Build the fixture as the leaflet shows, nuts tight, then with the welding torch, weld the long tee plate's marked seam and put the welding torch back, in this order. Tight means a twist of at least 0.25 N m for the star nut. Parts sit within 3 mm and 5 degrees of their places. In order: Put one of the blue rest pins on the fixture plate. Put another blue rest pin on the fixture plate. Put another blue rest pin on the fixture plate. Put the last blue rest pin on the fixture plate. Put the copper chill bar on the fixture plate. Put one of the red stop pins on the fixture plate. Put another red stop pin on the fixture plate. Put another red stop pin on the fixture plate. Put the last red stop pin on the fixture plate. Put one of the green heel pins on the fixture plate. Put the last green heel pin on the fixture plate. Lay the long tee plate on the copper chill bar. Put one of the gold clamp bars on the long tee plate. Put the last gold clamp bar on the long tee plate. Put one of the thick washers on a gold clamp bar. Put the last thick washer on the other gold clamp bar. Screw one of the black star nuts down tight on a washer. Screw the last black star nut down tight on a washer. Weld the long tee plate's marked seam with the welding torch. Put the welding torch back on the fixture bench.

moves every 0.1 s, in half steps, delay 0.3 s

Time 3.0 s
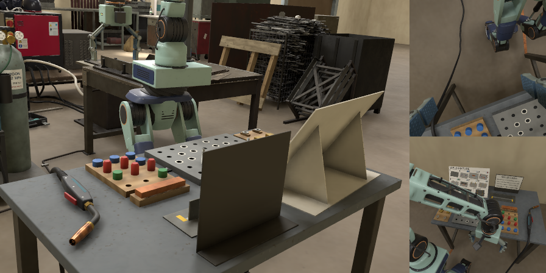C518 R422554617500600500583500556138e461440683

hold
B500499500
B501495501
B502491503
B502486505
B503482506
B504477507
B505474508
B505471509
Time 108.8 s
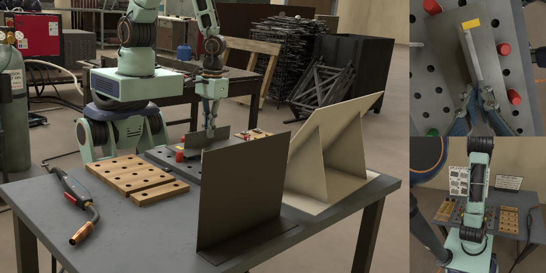C518 R507602582500600500433500574003e472452593

hold
R498498501500502500500
R498490501500508500500
R498480501500518500500
R499464502500528500500
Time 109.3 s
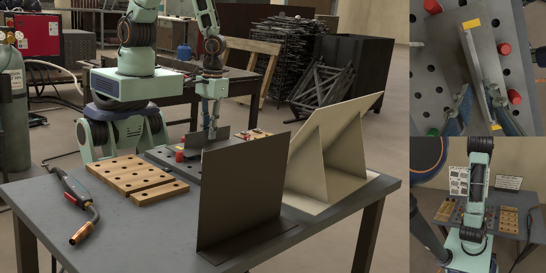C518 R507602582501600500433501574022e471452593

R501454502500532500500
R504452501500536500500
R510460501502536501516
R520470502501536502500
R530480503499536502500
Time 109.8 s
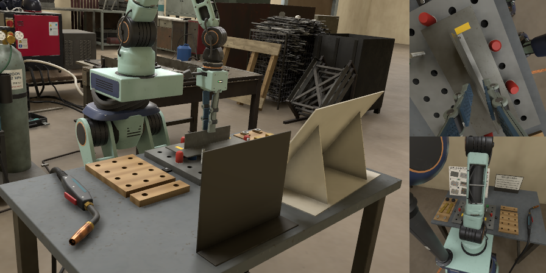C518 R507593582501600499454501589022e465447601

R543490504500536500500
R549496504500534500500
R551500504500534500500
R551500504501534498500
R548500506501536498500
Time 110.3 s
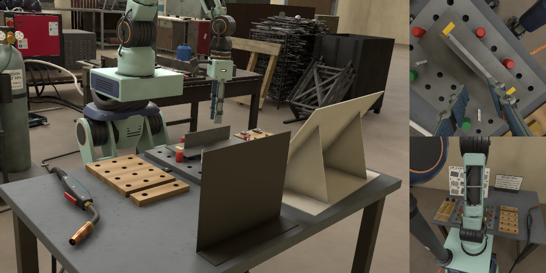C518 R515588583500600500484500599038e467447603

R553500505500536500500
R553500505500536500500
R553500505500536500500
R551500504501536498500
R552500507501536498500
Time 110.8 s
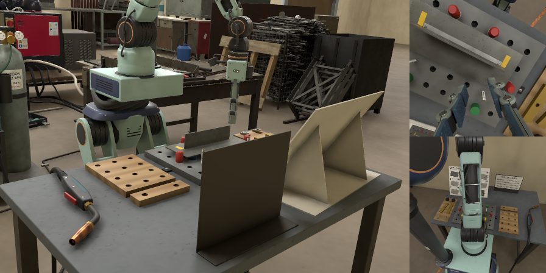C518 R530588584500600500521500598038e476451604

R553500505498536499500
R550500506500534500500
R551500504501534498500
R551502504501534498500
R546504505498536499500
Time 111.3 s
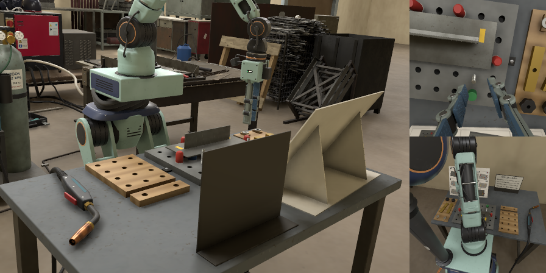C518 R543588586500600500549501587038e485455605

R538510505498532499500
R529524502500518500500
R516530501501506498500
R506518500
hold
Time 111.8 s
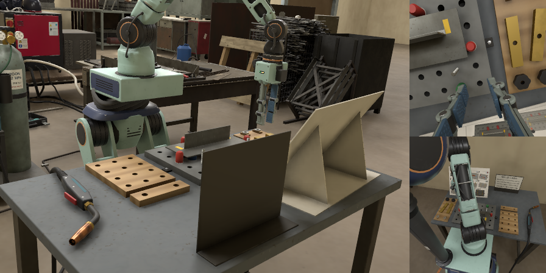C518 R555589587500600499573501568038e494461607

hold
R500500500500500500500
B499501500
B496506500
B491513500
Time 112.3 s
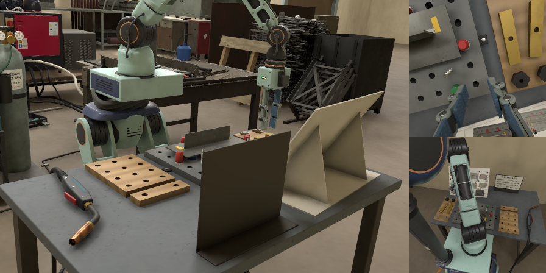C518 R556593587500600500574500567038e495462606

B486521500
B482527500
B480530500
B479531501
B480529501
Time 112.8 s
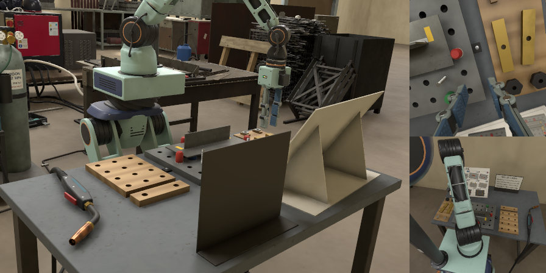C518 R559593597500600500574500567038e498462616

B483525500
R501500498 B487519500
B493511500
hold
hold
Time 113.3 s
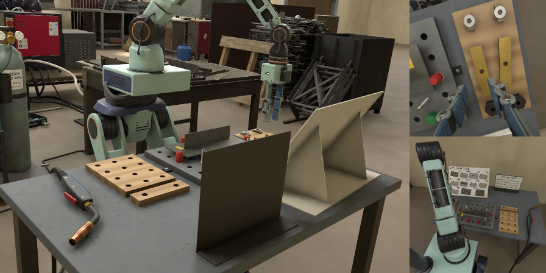C518 R563593615500600499574500567038e502462633

hold
hold
hold
hold
R500502500
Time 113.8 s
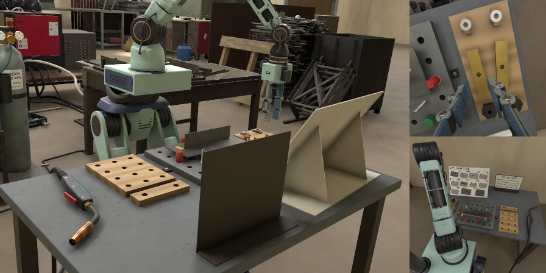C518 R563593615500600500574500567038e502462634

R500514500e500514500
R500532500e500532500
R500546500e502544501
R500550500e502546499
R500548500e502544499
R500542500e500542500
R500530500e495536503
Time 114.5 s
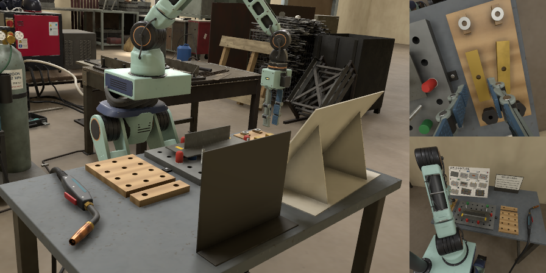C518 R563600615500600500574500567038e503470634

R500514500e493522502
hold
hold
R500502500
hold
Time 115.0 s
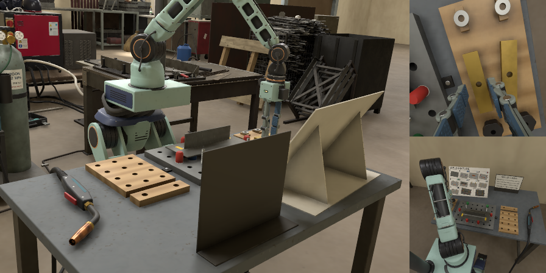C518 R563608615500600500574500567038e502478634

R500504500
R502516501
R504530501
R502532501
R499526502
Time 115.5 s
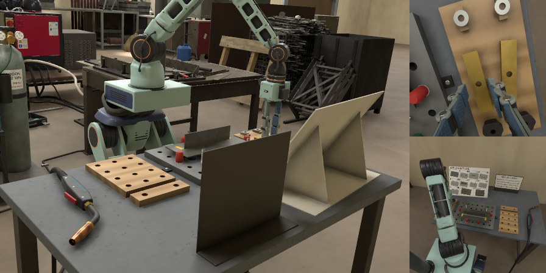C518 R563609615500600500574500567038e503479634

R500514500
hold
hold
R500500500500500500462
hold
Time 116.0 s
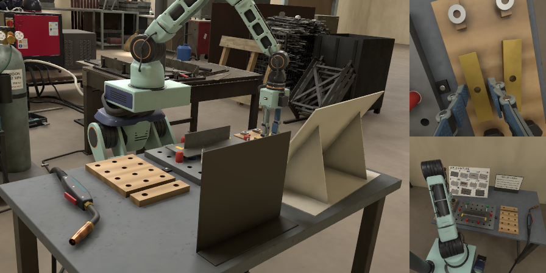C518 R564615615500600500574500567038e506481633

hold
hold
hold
hold
R500498500
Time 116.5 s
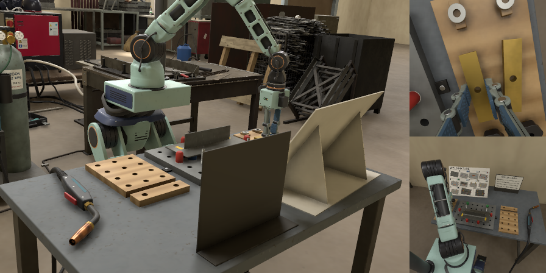C518 R564615615500600500574500567027e506481633

R500482500
R498460499
R493430494
R486410483
R470408466
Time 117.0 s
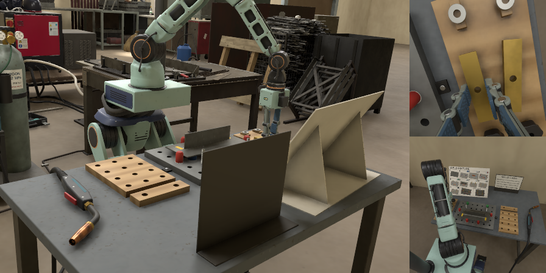C518 R564612615500600500574500567027e504479634

R456418452
R441442437
R433466428
R429484421
R429494421
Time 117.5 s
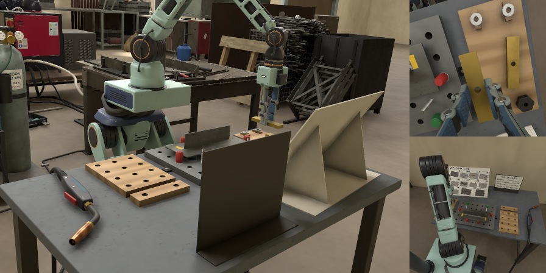C518 R554591605501600500574500567027e488469634

R428498420
R427498422
R428498420
R428498420
R428498420
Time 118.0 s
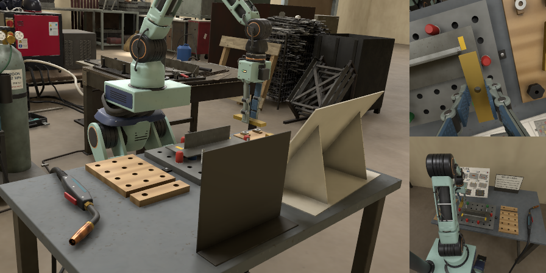C518 R537589585500600500574500567027e479466628

R428498420
R428498420
R429500423
R435516431
R446536442
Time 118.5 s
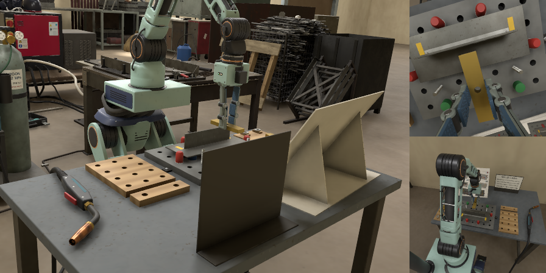C518 R517589563500600500574500567027e473467620

R469544464
R486542483
R499526498
hold
hold
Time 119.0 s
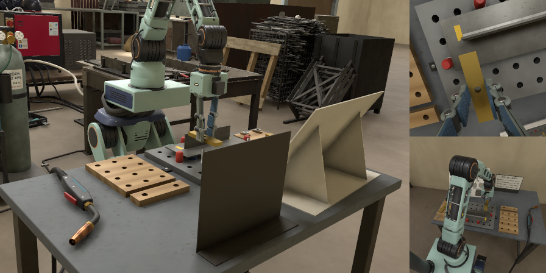C518 R503596548500600500574500567027e473472610

hold
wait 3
R501498498
hold
hold
hold
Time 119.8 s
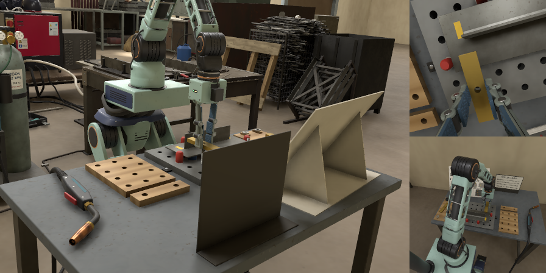C518 R503599548500600500574500567027e473472609

R499500502
R499504502
R499508502
R499510502500498500500
R500508500
R500508500
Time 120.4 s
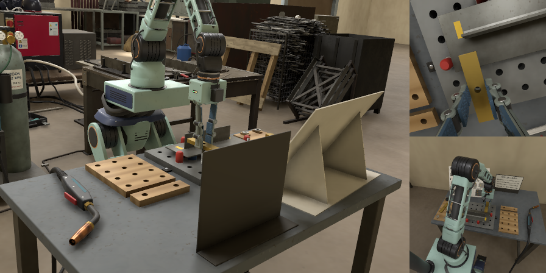C518 R503600549500600500574500567027e473473609

R500510500
R498510499
R500510500
R500510500
R500508500
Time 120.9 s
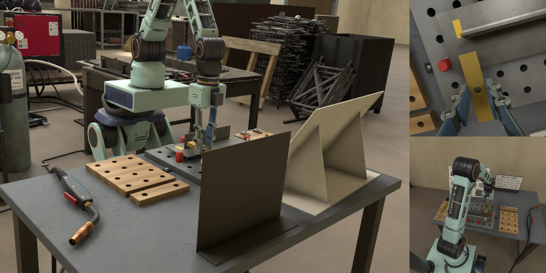C518 R503603548500600500573500568027e474474607

R499508502
R499508502
R500510500
R500508500
R500504500
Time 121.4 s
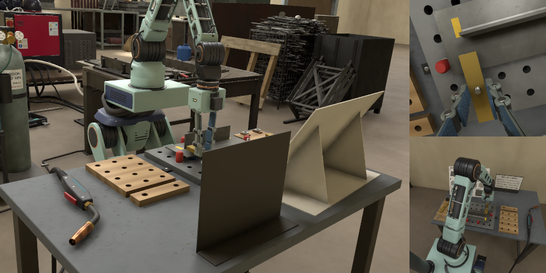C518 R503606549500600500573500568027e475475606

hold
hold
R500502500500500500511
hold
hold
